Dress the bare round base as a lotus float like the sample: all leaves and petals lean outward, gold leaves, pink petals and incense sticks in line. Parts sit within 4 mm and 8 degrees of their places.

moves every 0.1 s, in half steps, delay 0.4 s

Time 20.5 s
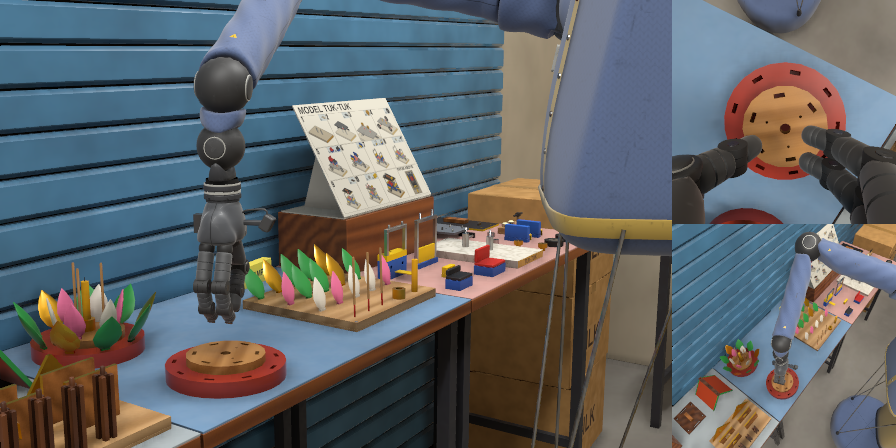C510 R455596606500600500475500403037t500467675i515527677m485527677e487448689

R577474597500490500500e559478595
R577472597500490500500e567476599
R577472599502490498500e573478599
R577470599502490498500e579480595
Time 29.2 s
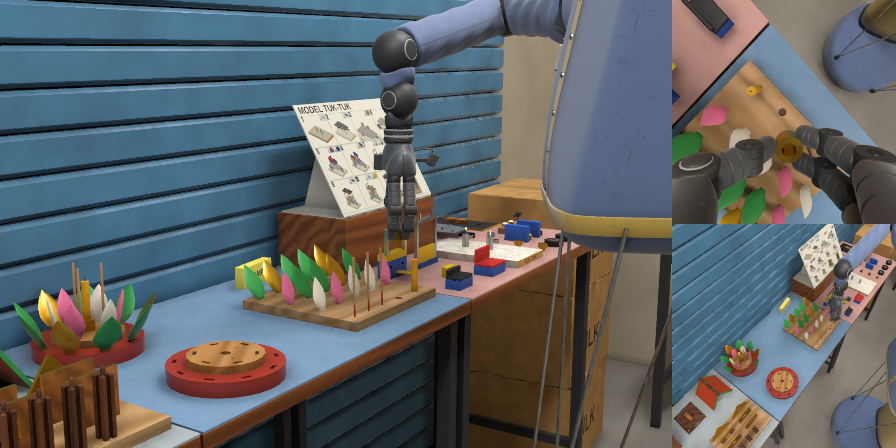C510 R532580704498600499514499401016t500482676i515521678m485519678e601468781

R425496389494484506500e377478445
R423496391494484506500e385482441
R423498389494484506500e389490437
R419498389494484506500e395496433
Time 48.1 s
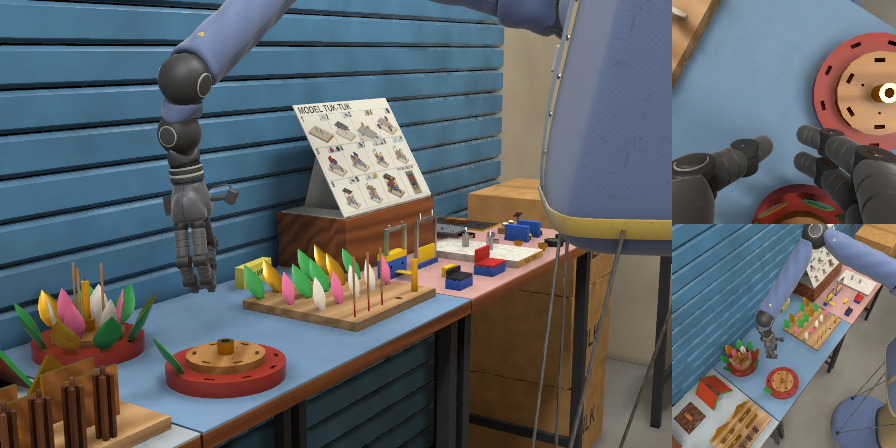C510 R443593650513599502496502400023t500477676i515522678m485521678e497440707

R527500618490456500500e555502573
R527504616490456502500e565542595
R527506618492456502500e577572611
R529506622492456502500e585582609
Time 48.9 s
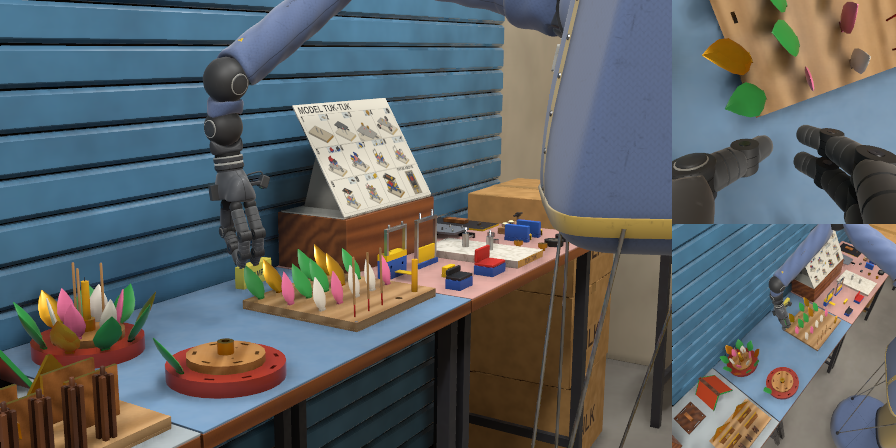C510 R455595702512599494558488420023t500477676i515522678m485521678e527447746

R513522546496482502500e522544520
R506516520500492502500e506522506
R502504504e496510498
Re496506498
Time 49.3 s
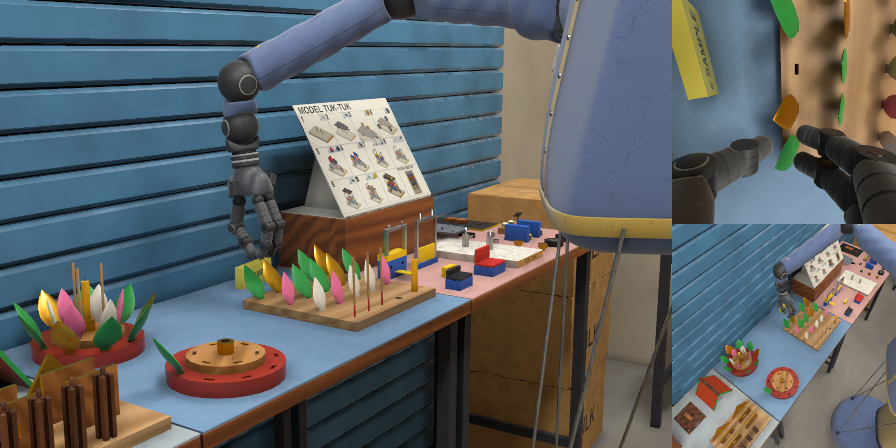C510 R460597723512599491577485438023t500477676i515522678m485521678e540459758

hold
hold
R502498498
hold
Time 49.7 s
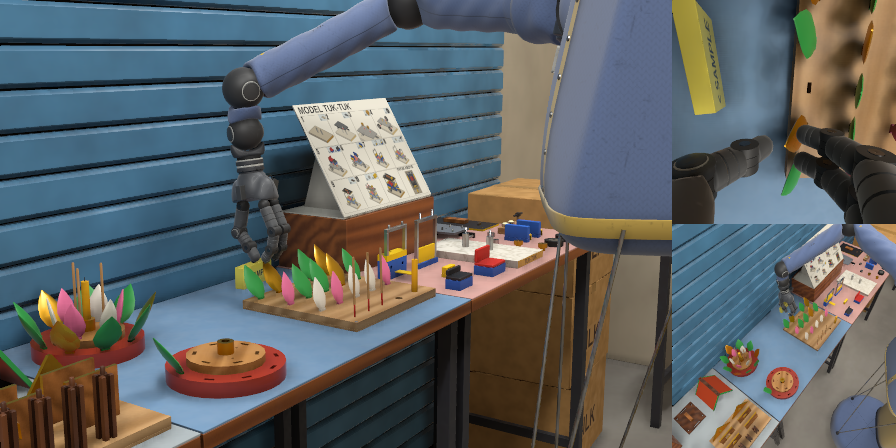C510 R461600728512599491581485443023t500477676i515522678m485521678e544465762

R500498496
hold
hold
R502496496
hold
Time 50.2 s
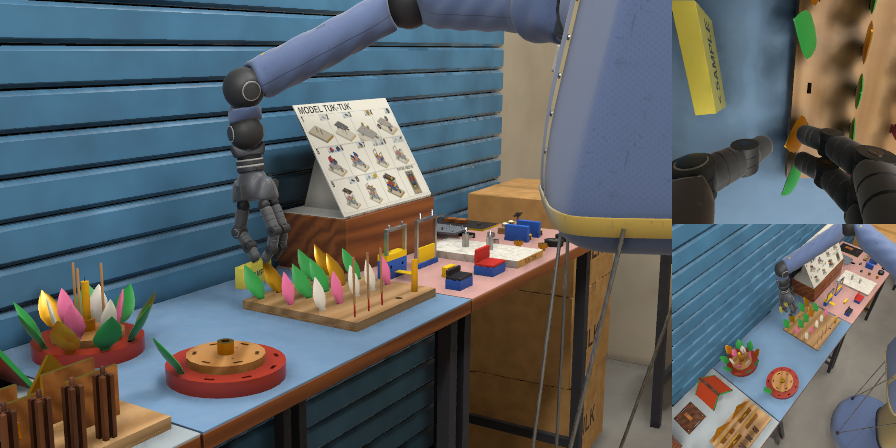C510 R461600728512599491580485442023t500477676i515522678m485521678e544464762

R502498496500498498500t500505500i500495500m500496501
R506504496498498496500
R510514492494500492500t500504500
R514526490492500486500t500503499i500497499m500497499
R516534488490500484500t500500501i500499500m500499500
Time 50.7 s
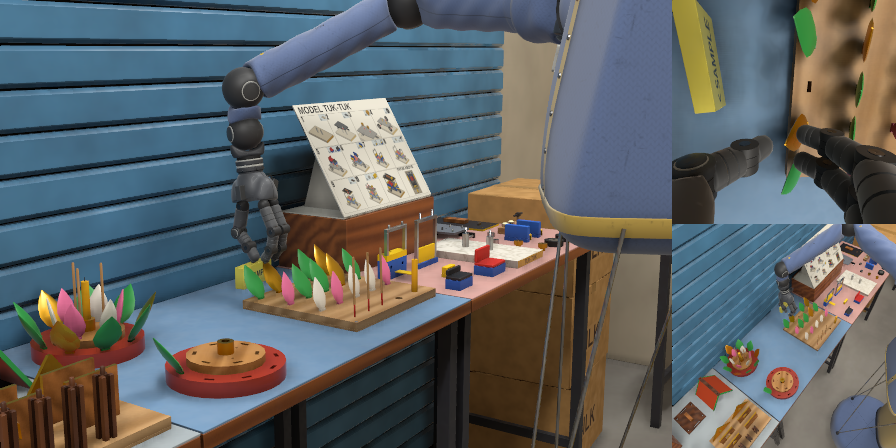C510 R461600727512599491580485443023t500477676i515522678m485521678e544465762

R516534486490500484500t500500501
R516530488490500486500t500504500i500496500m500495500
R514522490492500490500t500506500i500495500
R512514494496500492500t500506500i500495500m500494500
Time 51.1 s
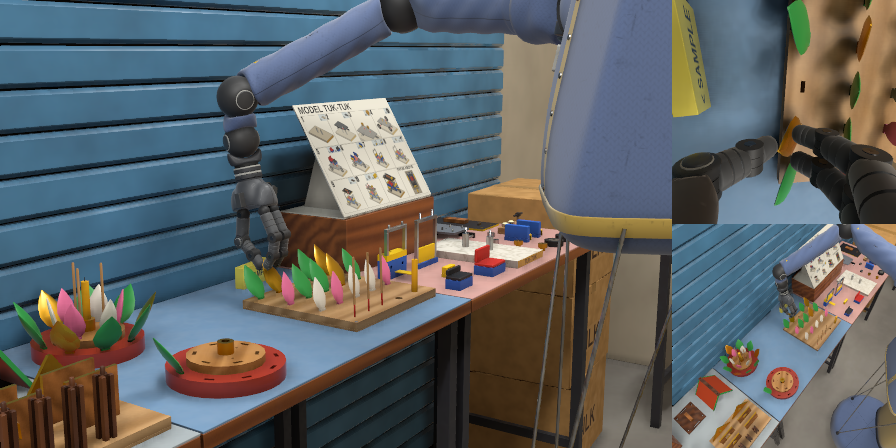C510 R463605726519597487579476444013t500482676i515517678m485517678e540467760

R506504496t500505500i500495500m500495500
Rt500502499i500499499m500498499
Rt500507496i500495497m500495497
Rt500512494i500492496m500491496
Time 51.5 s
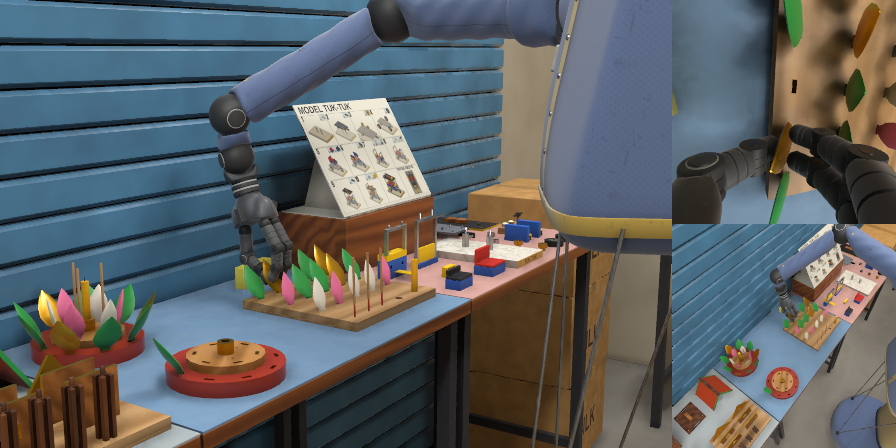C510 R466611724528594480577465446006t500486677i515514678m485514678e535472757

Rt500513493i500490496m500490495
Rm500489496
R500492498t500512495
R500486498
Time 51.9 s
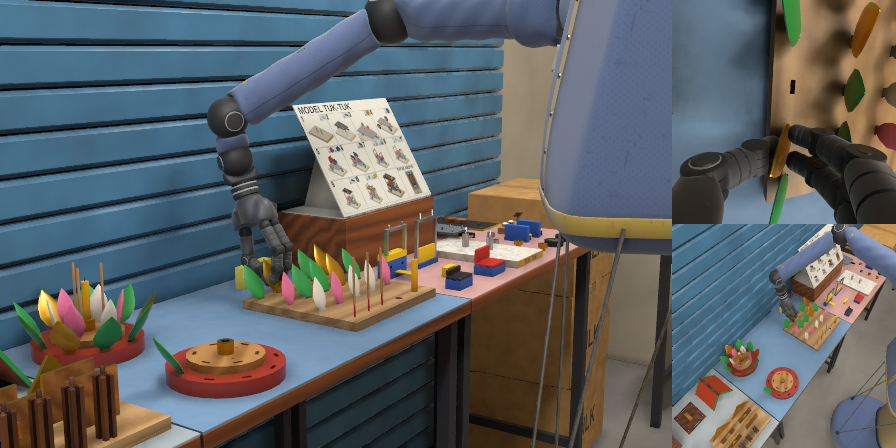C510 R466612723529593480576464446003t500487676i515513678m485513678e534473756

R500476498
R502468498
R498462490500498502500
R492454472500496502500
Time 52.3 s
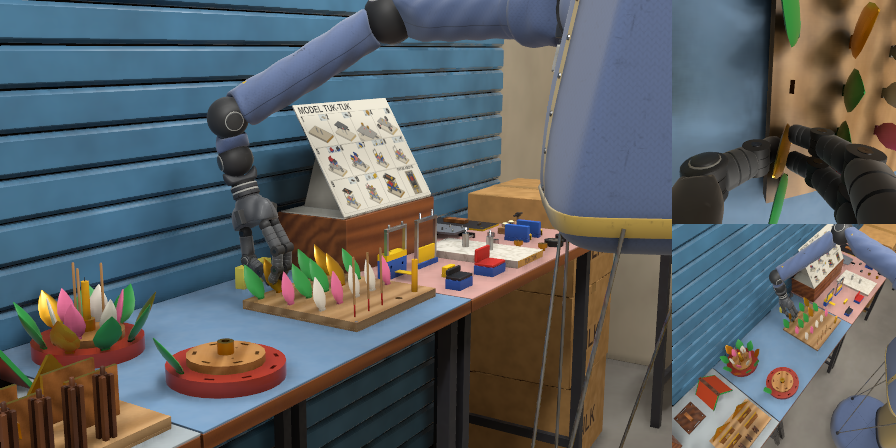C510 R466611723529593480576464446002t500488676i515512677m485512678e534473756

R483454442498492500500e472476478
R473468404498486500500
R465482378496482500500
R462490366496480500500
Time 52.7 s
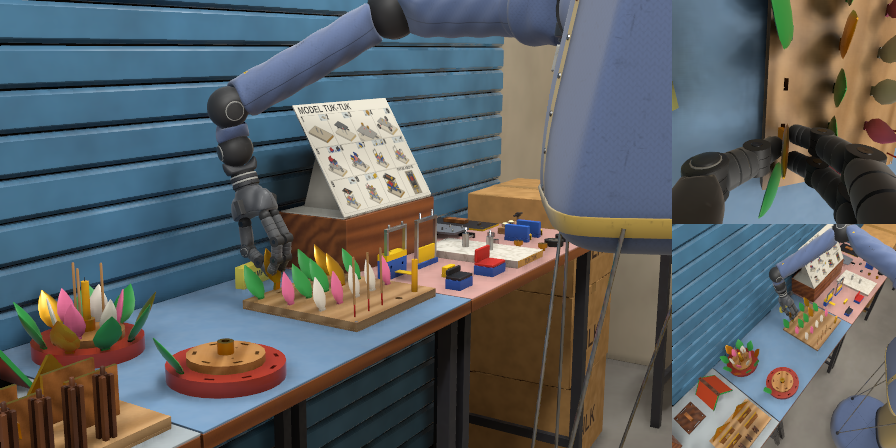C510 R466605722529594480577465447001t500489676i515513678m485512678e535470757

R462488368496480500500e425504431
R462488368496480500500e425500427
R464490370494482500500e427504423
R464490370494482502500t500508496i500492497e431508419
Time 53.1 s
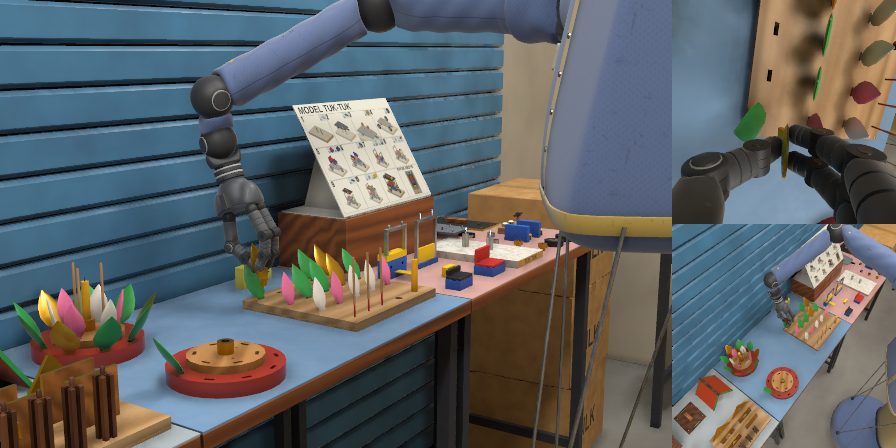C510 R459600702531593481582464456001t500489676i515513678m485512678e527467750

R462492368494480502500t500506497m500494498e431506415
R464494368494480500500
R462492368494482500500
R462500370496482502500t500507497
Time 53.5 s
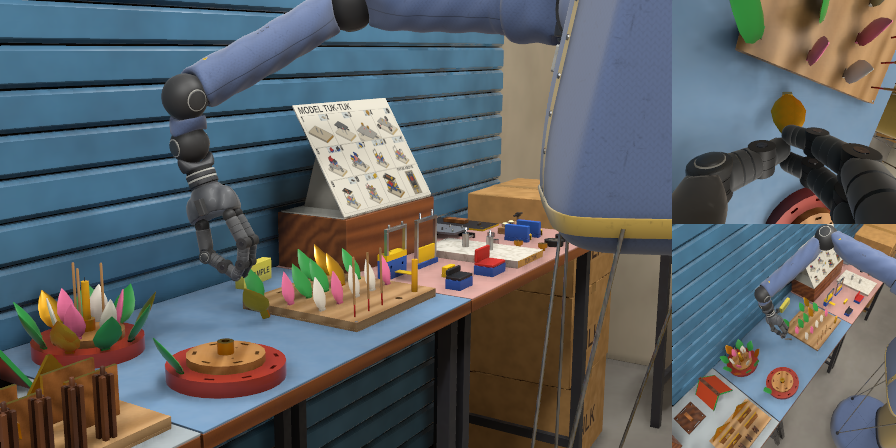C510 R451598674533593483588463469000t500495673i515507675m485506676e511466735

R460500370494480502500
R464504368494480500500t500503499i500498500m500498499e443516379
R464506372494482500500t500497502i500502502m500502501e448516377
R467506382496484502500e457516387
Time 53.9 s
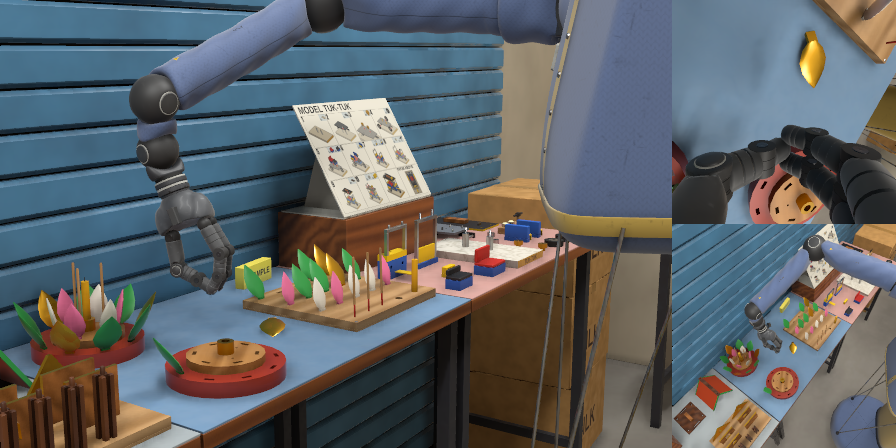C510 R441598643535592485592462486000t500495673i515506675m485506676e493468710

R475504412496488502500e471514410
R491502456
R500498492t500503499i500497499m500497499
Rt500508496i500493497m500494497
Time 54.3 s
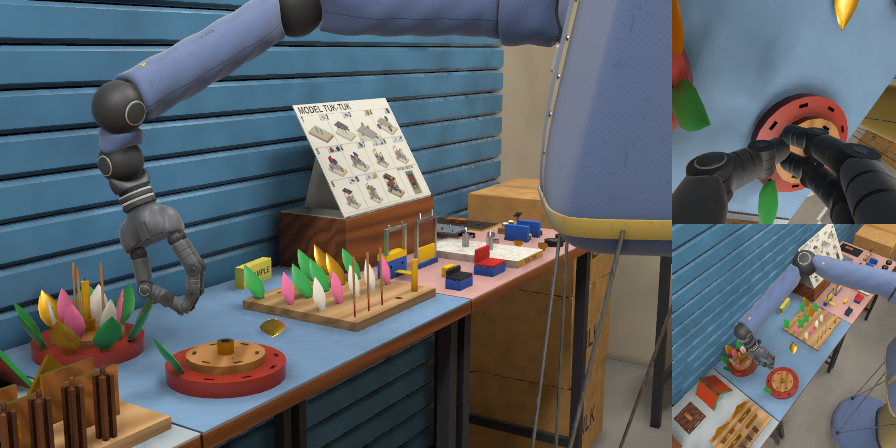C510 R433599620538591486592461499000t500494674i515508677m485507677e484470691

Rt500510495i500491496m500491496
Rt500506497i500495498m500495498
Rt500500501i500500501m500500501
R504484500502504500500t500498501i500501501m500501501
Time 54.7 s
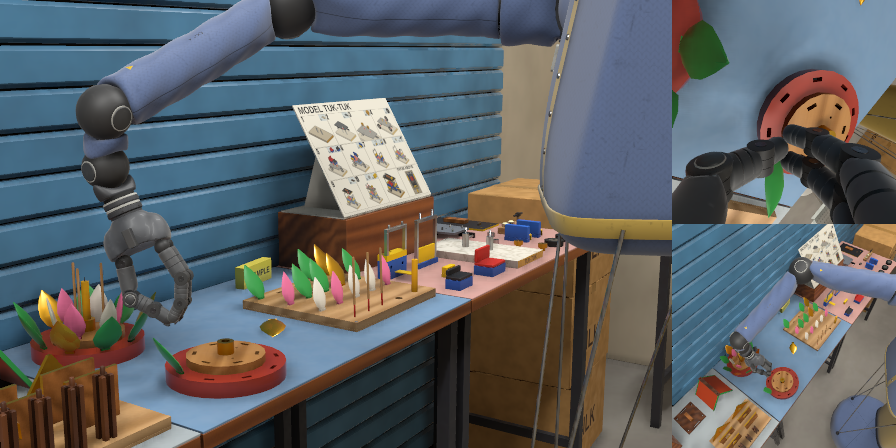C510 R431600612538591486592462503000t500493675i515508677m485507677e481471680

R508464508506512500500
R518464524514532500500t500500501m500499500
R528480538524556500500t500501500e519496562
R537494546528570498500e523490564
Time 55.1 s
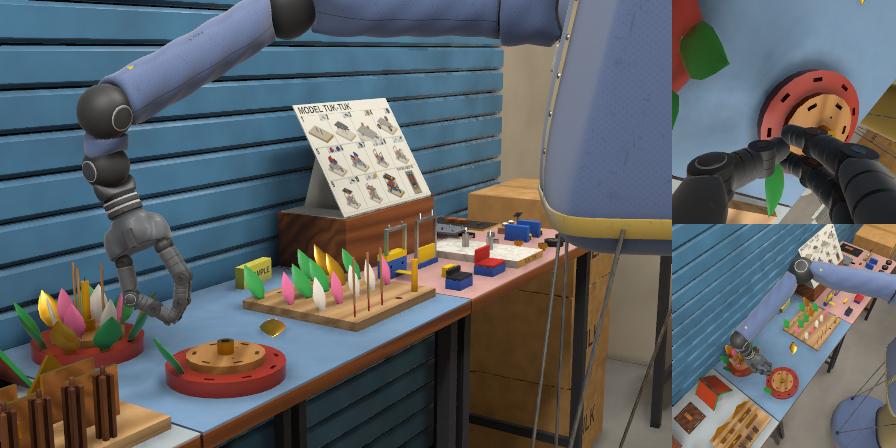C510 R431600611538592486593462502000t500494675i515507677m485507677e481471680

R537494548528572498500i500499500e525492562
R539498548528574500500
R539498552528580500500
R543506555528586500500
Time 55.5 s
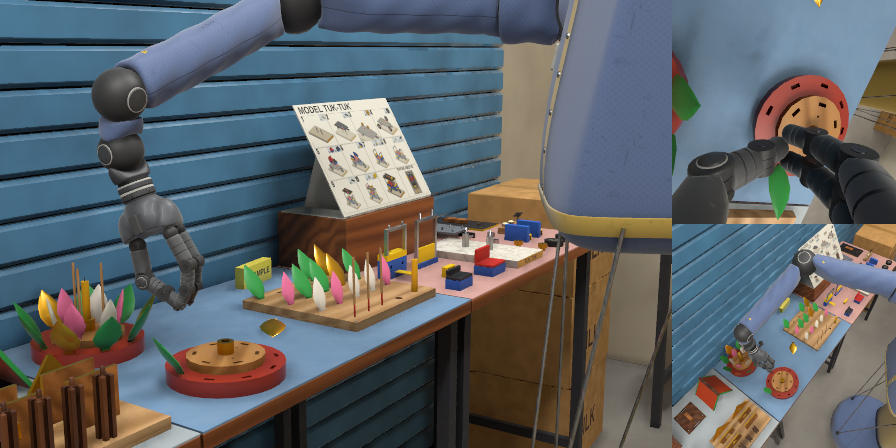C510 R436594619533593487586464463000t500493676i515507678m485507678e485467693

R543510555526588500500e541526576
R543514555526588500500
R543516555524588500500
R543518555522588500500
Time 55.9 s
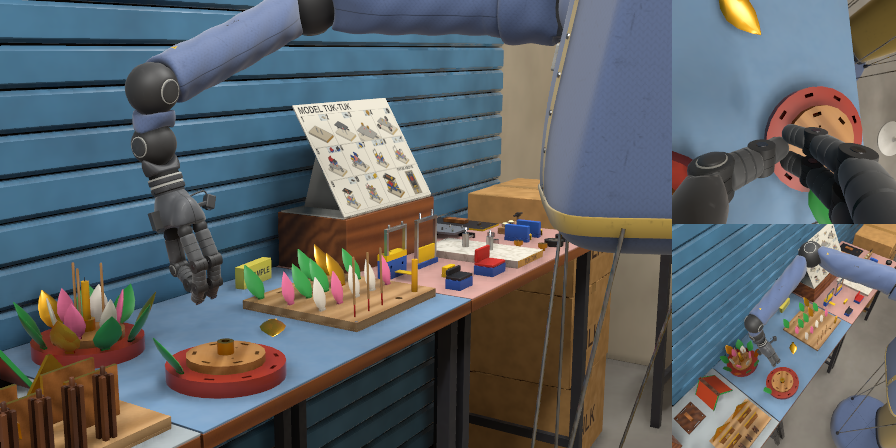C510 R443595629527596489556475421000t500493676i515507678m485507678e491469706

R543518557520588502500e549528567
R543518555520588504500e545504557
R543514555518590504500e545490555
R543512553514590504500
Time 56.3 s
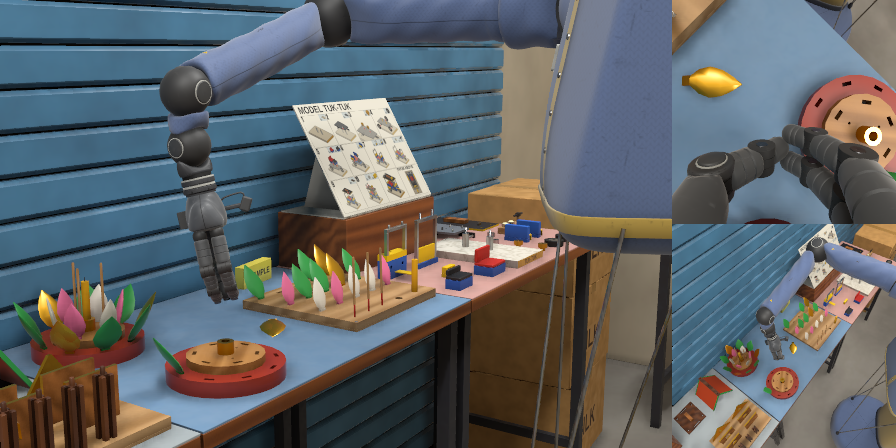C510 R451598641520598491495492400000t500493676i515507678m485507678e501475722

R543512555512590504500e557518561
R541514556512588504500
R539512552510582504500
R535516542508568504500
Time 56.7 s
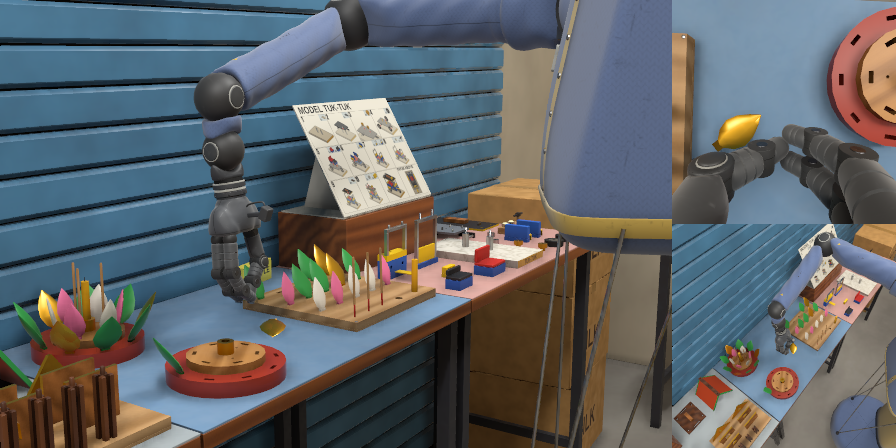C510 R460602654513599493435503424000t500493676i515507678m485507678e511476735

R522520528504546502500
R512520514502526502500e518516514
R506512504502512500500e504502504
R502500498e500502500
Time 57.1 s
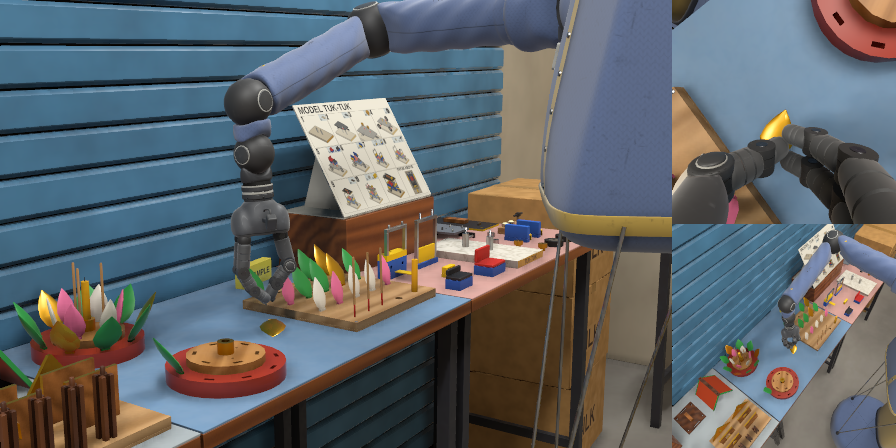C510 R469606666505600495402504481000t500493676i515507678m485507678e526482749

Re502502502
hold
hold
Rt500498501i500502501m500502501
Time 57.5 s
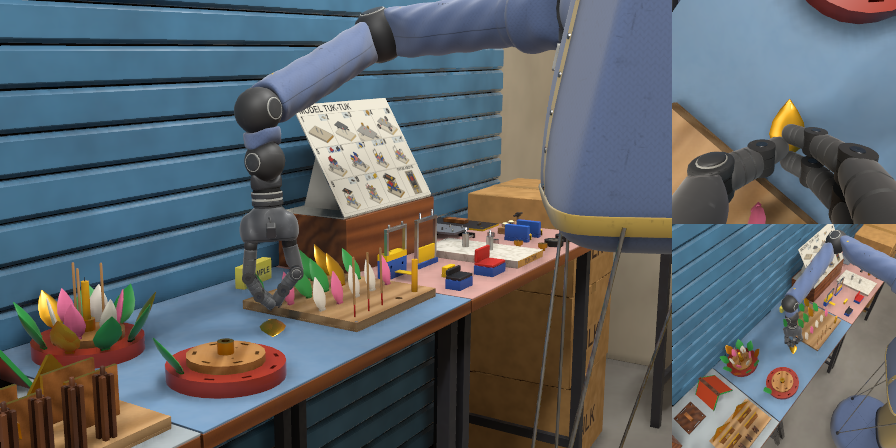C510 R471610668505600496400504494000t500493676i515507678m485507678e527484751

Rt500479508i500520506m500514505
Rt500455511i500551508m500544509
Rt500432504i500562504m500572502
Rt500441496i500562495m500560498
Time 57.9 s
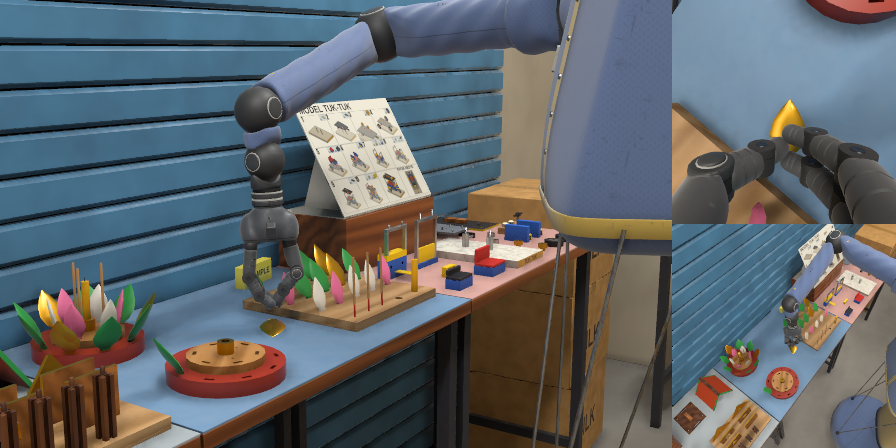C510 R471609669504600496400504494000t500493676i515507678m485507678e528483751

Rt500463493m500537494
Rt500478493i500523493m500522493
Rt500488496
Rt500492497
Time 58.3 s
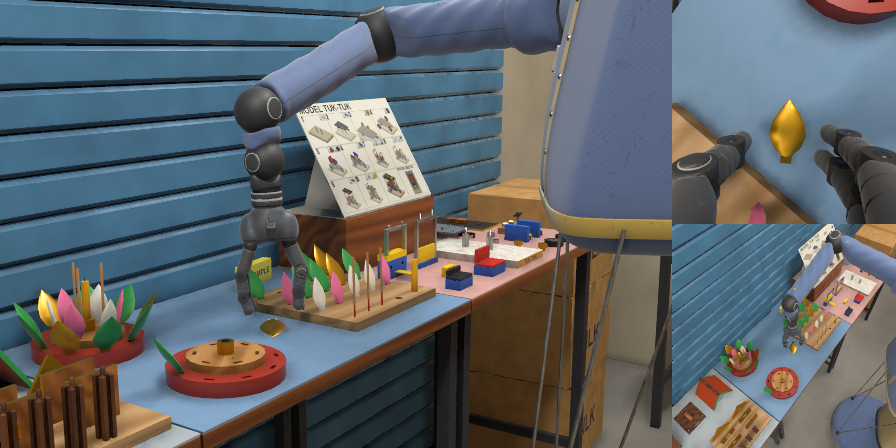C510 R471609669504600496400504494096t500440686i515559686m485559686e527483751

Rt500504498i500494499m500494499
Rt500511499i500488500m500488500
Rt500511500i500489500m500488500
Rt500510500i500489500m500489500
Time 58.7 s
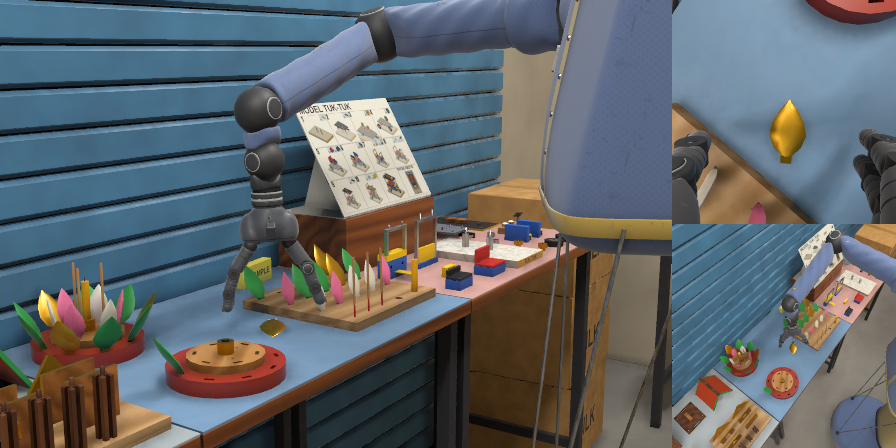C510 R471609669504600496400504494153t500409677i515589678m485589678e527483751

Rt500508500i500489500m500489500
Rt500507500i500489500m500489500
Rt500506500i500489500m500489500
Rt500506500i500489500m500489500
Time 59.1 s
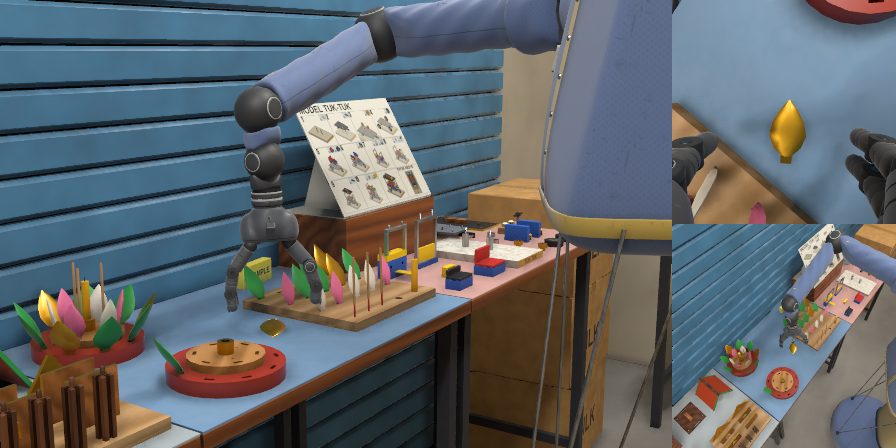C510 R471609669504600496400504494133t500421677i515576678m485576678e527483751

Rt500507500i500489500m500489500
Rt500508500i500489500m500489500
Rt500509500i500489500m500489500
Rt500509499i500488497m500488496
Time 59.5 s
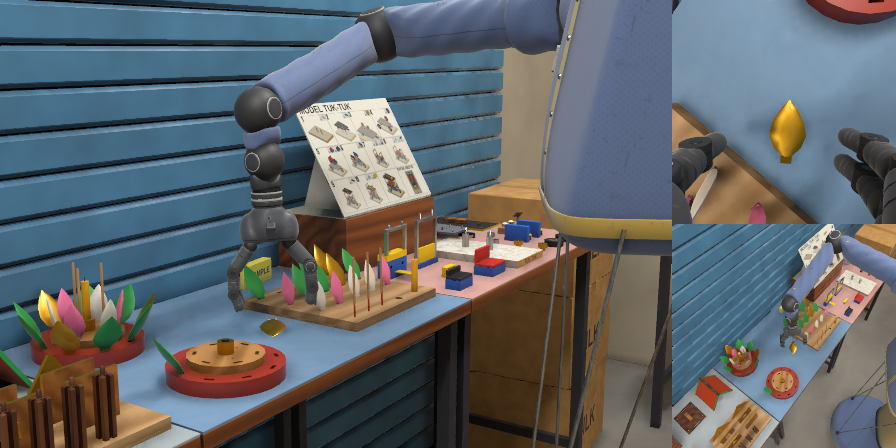C510 R471609669504600496400504494113t500429677i515564678m485564678e527483751

Rt500509499i500488492m500488491
Rt500509499i500488486m500488485
Rt500509500i500495492m500495492
Rt500512493i500496493m500496493
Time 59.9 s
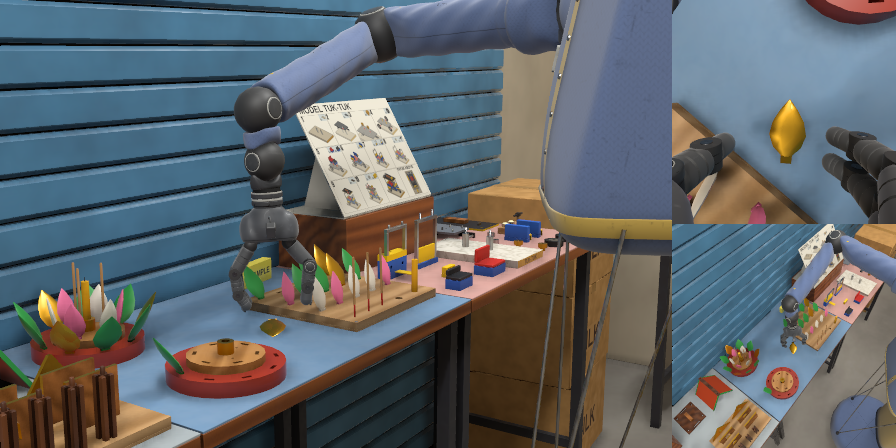C510 R471609669504600496400504494090t500438677i515551678m485551678e527483751

Rt500512489i500497495m500498496
Rt500512485i500497495m500498496
Rt500507496i500498498m500498498
Rt500498502i500500499m500500499
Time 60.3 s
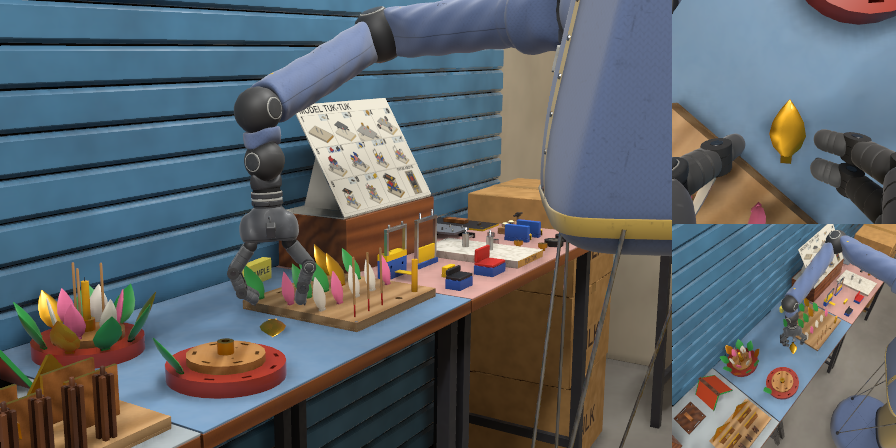C510 R471609669504600496400504494066t500449676i515538666m485538666e527483751

Rt500500499
Rt500502497i500499499m500499499
Rt500505498i500496499m500496499
Rt500500498i500501500m500501500
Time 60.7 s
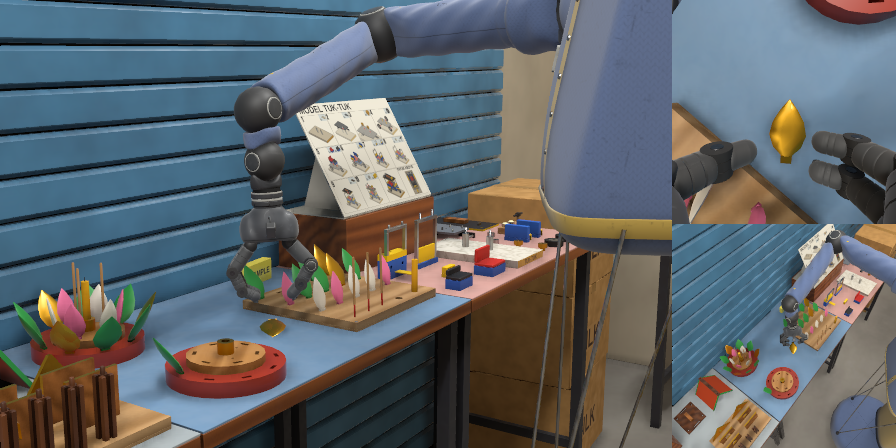C510 R471609669504600496400504494050t500463664i515535662m485535662e527483751

Rt500499497
Rt500499497i500502500
Ri500501500m500501500
hold
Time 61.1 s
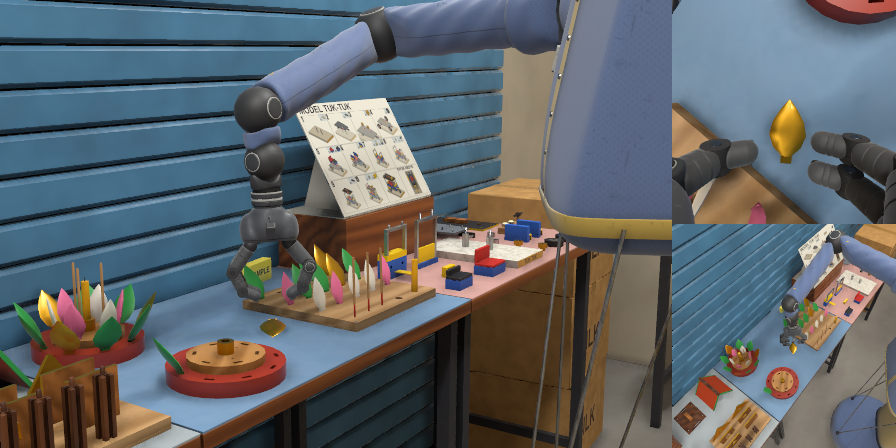C510 R471609669504600496400504494047t500464663i515533661m485533661e527483751

hold
R500512498
R500526498
R502534498500498500500
R502530498
R502518498
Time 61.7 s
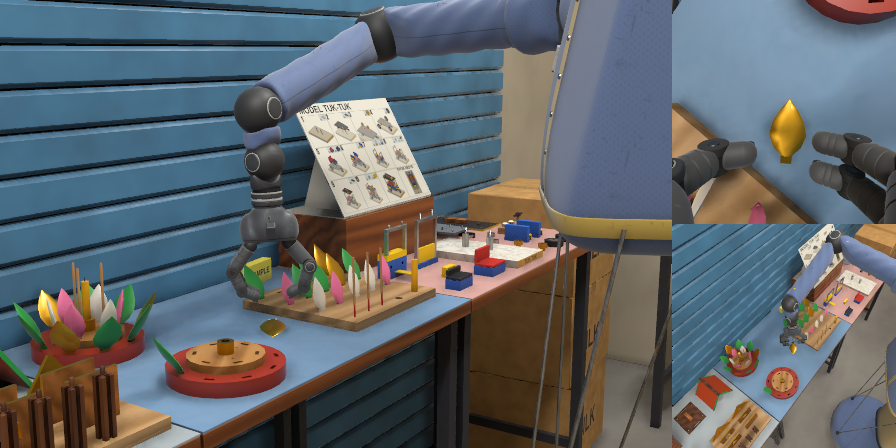C510 R471609669504600496400504494050t500463660i515535661m485535661e527483751

hold
hold
hold
hold
